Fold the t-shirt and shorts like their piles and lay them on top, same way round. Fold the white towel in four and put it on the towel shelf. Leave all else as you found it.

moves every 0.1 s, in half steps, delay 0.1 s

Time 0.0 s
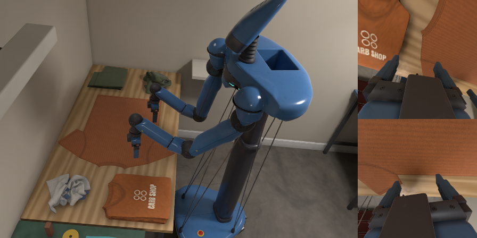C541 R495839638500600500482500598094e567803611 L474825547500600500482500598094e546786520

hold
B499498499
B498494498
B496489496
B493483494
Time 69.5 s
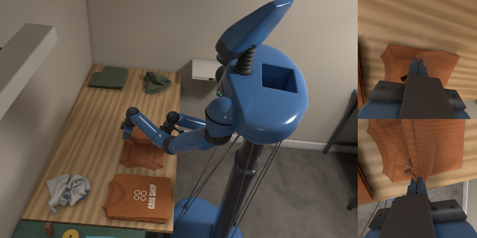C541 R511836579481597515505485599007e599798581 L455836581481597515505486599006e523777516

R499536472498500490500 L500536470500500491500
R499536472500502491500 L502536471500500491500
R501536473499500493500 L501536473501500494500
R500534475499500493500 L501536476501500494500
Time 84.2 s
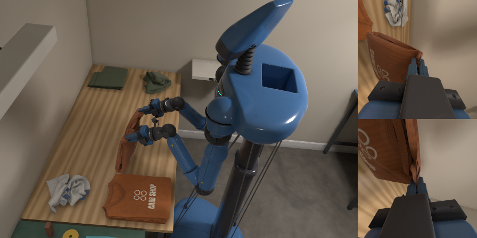C541 R477775575414547518454412509008e587799580 L465775521414547518454412509009e565799474

hold
hold
hold
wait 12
B495504503
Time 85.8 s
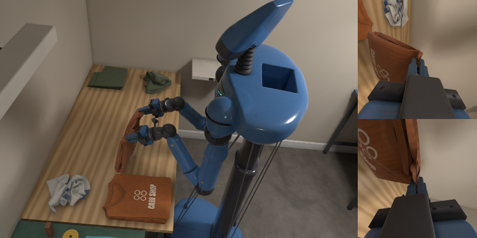C541 R477775575414547518454412509008e587799580 L465775521414547518454412509009e565799474

B488511509
B480517514
B473522518
B468526522
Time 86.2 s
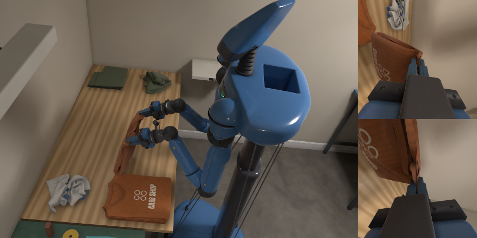C541 R478776568413547515453412509008e589799574 L468775514413547516453412509009e570799468

B466529524
B465529524
B466528523
B469526522
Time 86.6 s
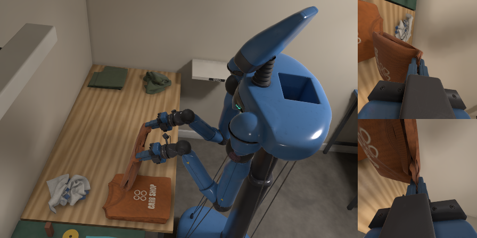C541 R491775540412547509453412504008e600799555 L485775485412547509453412504009e591799447

B473522519
B480517514
B487511509
hold
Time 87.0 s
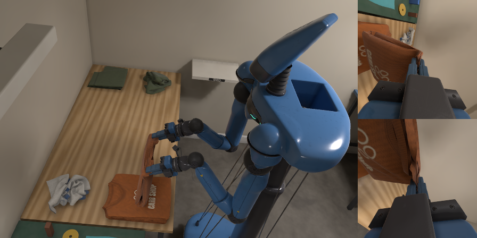C541 R499774523412547504453412502008e607799546 L496775468412547505453412502009e602799437

hold
hold
L496500503500498500500
hold
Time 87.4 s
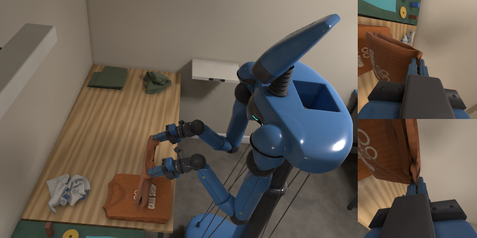C541 R498775524412547504453412502008e607799546 L496775469412547504453412502009e602799437

hold
hold
hold
hold
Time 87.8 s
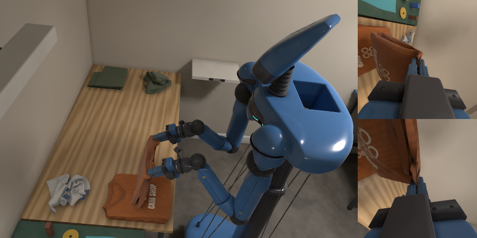C541 R499775523412547504453412502008e607799546 L496775468412547504453412501009e602799437

hold
hold
hold
hold
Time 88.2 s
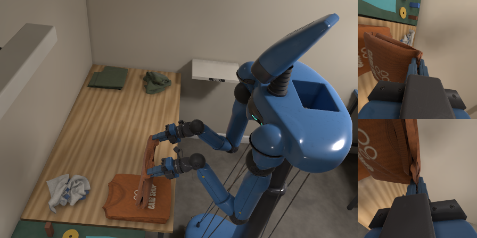C541 R499775523412547504453412502008e607799546 L496775469412547503453412502009e602799437

hold
hold
hold
hold
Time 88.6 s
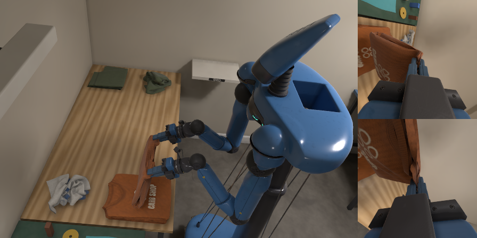C541 R499775523412547504453412502008e607799546 L496775468412547504453412502009e602799437

hold
hold
hold
R504500500 L504500500
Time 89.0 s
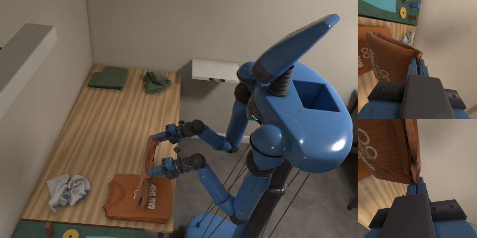C541 R499775523412547504453412502008e607799546 L496775468412547504453412502009e602799437

R521504500502500505500 L521504500500500504500
R539506498502500510500 L539506498500500509500
R548506499502500510500 L549506497501500512500
R547508498502498510500 L549508497502500513500
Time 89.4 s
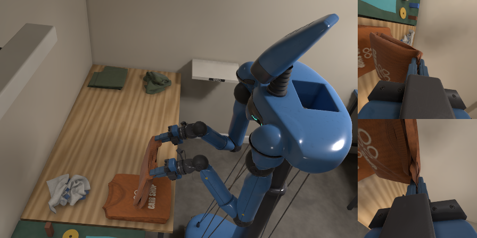C541 R503776523410544504456410502008e613798549 L500776468410544503456410502009e608798434

R542510497502498510500 L543510496502500510500
R537512499502500510500 L538512497502498510500
R532512499500500509500 L532514499502500510500
R530512498501500512500 L530512500502500510500
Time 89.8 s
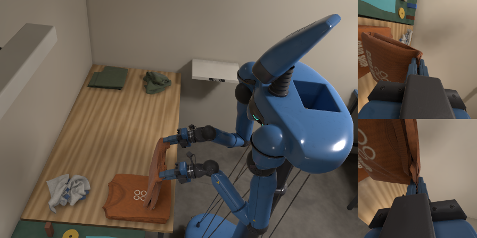C541 R513778522407537504463407501008e626796558 L511778468407537503463407501009e620796423

R528512499501500512500 L530510500502500510500
R526514498502500510500 L528512499499500511500
R523514499501500507500 L524514497500500509500
R521514500500500504500 L522514498
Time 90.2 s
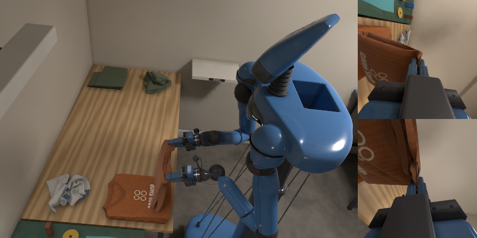C541 R519781522405530504470405501008e633792567 L517781467405530504470405502009e627792413

R521516500500500504500 L519516499501500503500
R519516499 L517516498500498504500
R516516500503500504500 L516516500502500505500
R515516501502500505500 L516516500
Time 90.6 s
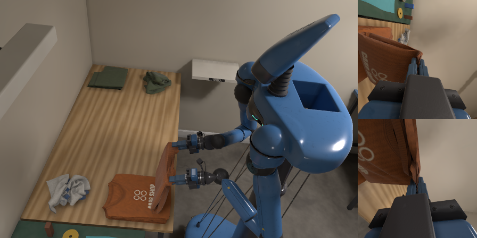C541 R524785522404527504473404502008e635789574 L521785467404527504473404501009e628789406

R512514499 L512516499500500504500
R506514501501500503500 L507514499
R500516500 L500514500
R497516501501500498500 L496514500501500498500
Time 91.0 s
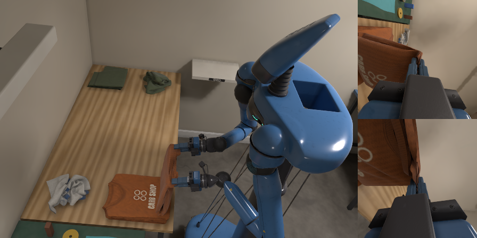C541 R526788522403525504475403501008e636787578 L524788467403524504476403501009e629787402

R495512502500500496500 L494514499500500496500
R491512500500500496500 L493514501501500494500
R487512500500500491500 L487512500500498491500
R481512501499500488500 L479510500499498488500
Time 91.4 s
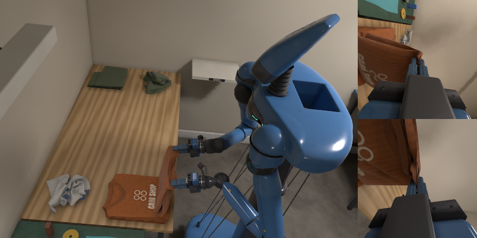C541 R524792522404528504472404501008e636788575 L522792467404528504472404501009e629788405

R470510502499500488500 L470510500500500487500
R461510502500500487500 L462508500500500487500
R456508502500500487500 L456508502500500487500
R453508502500500487500 L452510501500500487500
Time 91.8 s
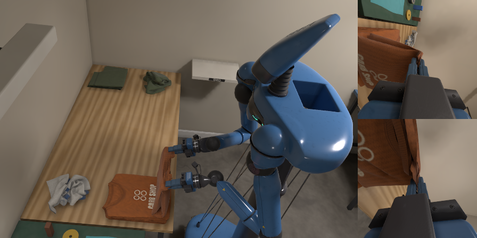C541 R518794522407537504463407502008e635791567 L516794467407537503463407502009e629791413

R451510503500500487500 L452510501500500487500
R452512501500500487500 L453512502500500487500
R453516502501500485500 L454516501500500487500
R456520502500500484500 L456520502500500484500
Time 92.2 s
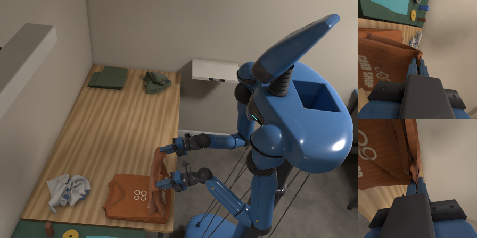C541 R508797523411546503454411502008e626796556 L505797468411546504454411502009e621796425

R456526502500500484500 L456524502500500482500
R455530503500500482500 L454528501500500482500
R455534503500500482500 L454534501500500484500
R453536502500500482500 L452536501500498484500
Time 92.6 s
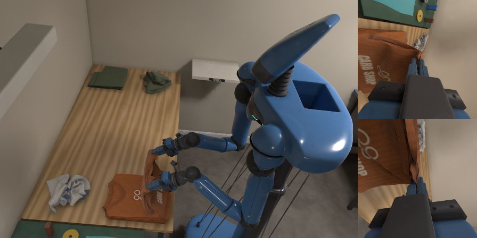C541 R497802523418557503443418502008e615798549 L495802468418557504443418502009e610798433

R452538501500500482500 L452538501499498481500
R454538501500500484500 L456538502500500484500
R474524502 L473524499500500491500
R493506501499500497500
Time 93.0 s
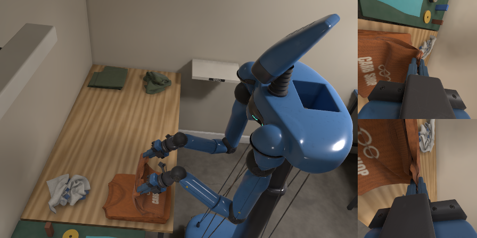C541 R486812523426568503433426502008e601799544 L484812469426567503433426502008e597799439

hold
R504496500 L504496500
R502498501501500498500
R500500500
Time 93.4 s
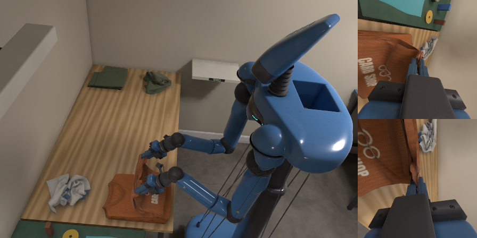C541 R486812523426568503432426503008e601799544 L484812468426568503432426503008e597799439

hold
hold
hold
hold
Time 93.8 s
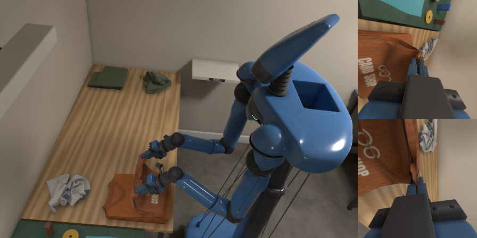C541 R485812523427568503432427503008e601799544 L483812469427568503432426503008e597799439

R483514502501500494500 L484514500499500493500
R462532503499500488500 L463532501499500488500
R453540502499500486500 L454540501500500487500
R456540502500500487500 L454540501500500487500
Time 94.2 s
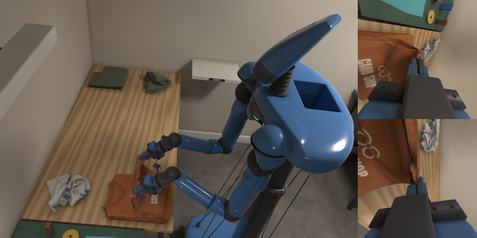C541 R481816524431572503428431503008e593798542 L479816469430572503428430503008e590798442

R461538502500500487500 L461536502500500487500
R465536502499500488500 L465534502499500488500
R470534502499500488500 L468534501499500488500
R470534502500500487500 L469536499499500488500
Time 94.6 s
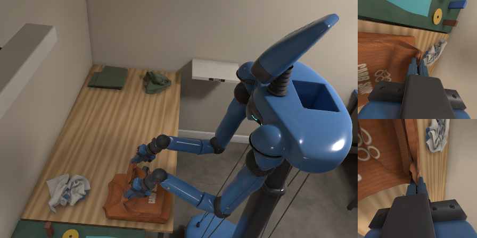C541 R472824524437578502422437503008e585796541 L470824469437577503423437503008e582796444

R468538501500500487500 L469538499499500488500
R468540501499500488500 L468540501499500488500
R470540502499500488500 L470540502499500488500
R472540501499500488500 L472540501499500488500
